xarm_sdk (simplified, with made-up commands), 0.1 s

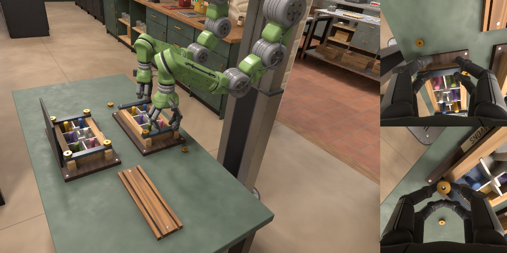R 444 -191 85, 1 0 -100, 66 75 0, 18, tips 18 -17 146, 18 17 146, -18 5 141, -18 -5 141. L 513 115 124, 0 0 -100, 98 -20 0, 44, tips 19 30 147, 18 -30 147, -18 -30 147, -18 30 147. Base. Camera 964 850 697, -51 -66 -55, -82 57 9
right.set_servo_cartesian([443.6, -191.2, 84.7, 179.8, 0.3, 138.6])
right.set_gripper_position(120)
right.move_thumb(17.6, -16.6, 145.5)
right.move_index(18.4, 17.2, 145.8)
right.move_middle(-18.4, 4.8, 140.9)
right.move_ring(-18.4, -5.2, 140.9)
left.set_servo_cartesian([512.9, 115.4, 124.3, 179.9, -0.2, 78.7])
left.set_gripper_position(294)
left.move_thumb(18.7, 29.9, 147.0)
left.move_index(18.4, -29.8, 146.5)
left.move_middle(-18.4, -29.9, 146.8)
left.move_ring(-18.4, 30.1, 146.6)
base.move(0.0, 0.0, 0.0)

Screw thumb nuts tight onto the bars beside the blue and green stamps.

right.set_servo_cartesian([440.0, -193.9, 85.1, 179.9, 0.3, 123.3])
right.set_gripper_position(21)
right.move_thumb(18.8, 6.3, 134.5)
right.move_index(18.4, -17.3, 128.3)
right.move_middle(-18.4, -14.7, 130.5)
right.move_ring(-18.4, 13.8, 130.7)
left.set_servo_cartesian([503.0, 125.2, 117.1, 179.9, -0.2, 105.7])
left.set_gripper_position(295)
left.move_middle(-18.4, -29.9, 147.1)
left.move_ring(-18.4, 30.2, 146.5)
base.move(-0.1, -0.1, 0.0)
